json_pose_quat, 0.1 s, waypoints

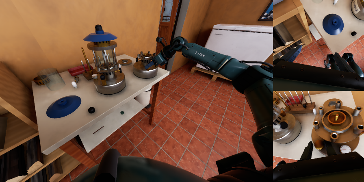R 638 -224 92, 50 53 -68, 73 -69 0, 39. L 320 379 146, 41 -11 -91, -26 -97 0, 110. Base. Camera 112 -20 345, 75 -18 -64, -23 -97 0
{"right": {"position": [0.638, -0.224, 0.092], "rotation": [0.157, -0.843, -0.362, -0.366], "gripper": 0.039}, "left": {"position": [0.320, 0.379, 0.146], "rotation": [0.028, 0.968, -0.128, 0.214], "gripper": 0.110}, "base": [0.000, 0.000, 0.000]}

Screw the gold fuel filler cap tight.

{"right": {"gripper": 0.018}, "left": {"rotation": [0.028, 0.968, -0.130, 0.214]}, "base": [0.000, 0.000, -0.001]}
